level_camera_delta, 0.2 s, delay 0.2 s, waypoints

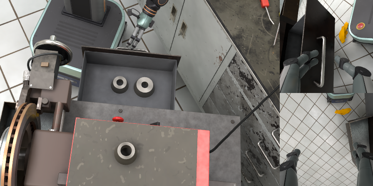R -628 1184 537, 0 100 0, 95 0 -31, 126, tips 0 -75 146, 12 74 147, -12 74 147. L 64 1563 857, -44 68 -59, 6 68 73, 40, tips 0 29 145, 12 -28 147, -12 -28 146. Camera 1675, 6 93 37, 100 -7 0

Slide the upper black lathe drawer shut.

R500500500500500500500 L501500500501500500501t500500500i500500500m500500500
